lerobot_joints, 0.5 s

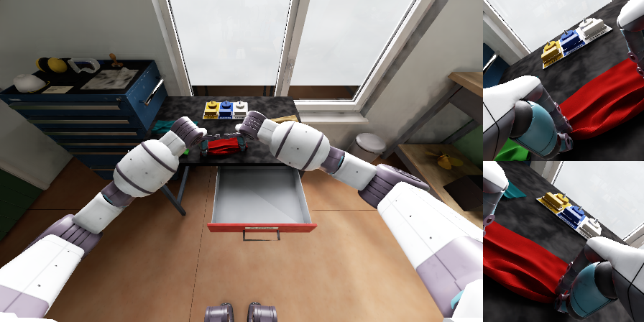R joints 77 29 -68 99 28 -74 55, 761 -3 822, 1 0 -100, 99 16 1, 0, tips 21 44 154, 29 64 155, 6 63 154. L joints 55 36 -40 109 19 -84 51, 729 182 822, -1 0 -100, -99 -16 1, 0, tips 21 -44 154, 29 -62 155, 6 -64 154. Torso joints 466. Base. Head 0 52. Camera 197 0 1418, 62 0 -79, 0 -100 0
{"right_j1.pos": 76.5, "right_j2.pos": 29.2, "right_j3.pos": -67.5, "right_j4.pos": 99.4, "right_j5.pos": 27.9, "right_j6.pos": -73.8, "right_j7.pos": 55.5, "right_grip.pos": 0, "right_thumb_x.pos": 21.3, "right_thumb_y.pos": 44.3, "right_thumb_z.pos": 154.2, "right_index_x.pos": 29.4, "right_index_y.pos": 63.7, "right_index_z.pos": 154.9, "right_middle_x.pos": 5.7, "right_middle_y.pos": 63.5, "right_middle_z.pos": 154.5, "left_j1.pos": 55.3, "left_j2.pos": 35.8, "left_j3.pos": -39.8, "left_j4.pos": 108.9, "left_j5.pos": 19.2, "left_j6.pos": -84.3, "left_j7.pos": 51.4, "left_grip.pos": 0, "left_thumb_x.pos": 21.0, "left_thumb_y.pos": -43.8, "left_thumb_z.pos": 154.3, "left_index_x.pos": 29.4, "left_index_y.pos": -62.4, "left_index_z.pos": 154.8, "left_middle_x.pos": 5.9, "left_middle_y.pos": -63.9, "left_middle_z.pos": 154.3, "t1.pos": 465.5, "forward.pos": 0.0, "left.pos": 0.0, "turn_left.pos": 0.0, "pan.pos": 0.0, "tilt.pos": 52.0}

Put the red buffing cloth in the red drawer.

{"right_j1.pos": 77.0, "right_j2.pos": 29.3, "right_j3.pos": -67.0, "right_j4.pos": 100.2, "right_j5.pos": 28.3, "right_j6.pos": -75.2, "right_j7.pos": 55.8, "right_grip.pos": 0, "right_thumb_x.pos": 22.5, "right_thumb_y.pos": 60.1, "right_thumb_z.pos": 149.5, "right_index_x.pos": 29.0, "right_index_y.pos": 54.7, "right_index_z.pos": 151.6, "right_middle_x.pos": 6.0, "right_middle_y.pos": 59.9, "right_middle_z.pos": 152.8, "left_j1.pos": 55.9, "left_j2.pos": 36.0, "left_j3.pos": -39.4, "left_j4.pos": 109.4, "left_j5.pos": 20.1, "left_j6.pos": -84.9, "left_j7.pos": 50.6, "left_grip.pos": 0, "left_thumb_x.pos": 22.4, "left_thumb_y.pos": -61.5, "left_thumb_z.pos": 149.3, "left_index_x.pos": 29.0, "left_index_y.pos": -54.1, "left_index_z.pos": 152.1, "left_middle_x.pos": 5.8, "left_middle_y.pos": -60.0, "left_middle_z.pos": 152.4, "t1.pos": 465.4, "forward.pos": 0.1, "left.pos": 0.1, "turn_left.pos": 0.0, "pan.pos": 0.0, "tilt.pos": 51.9}
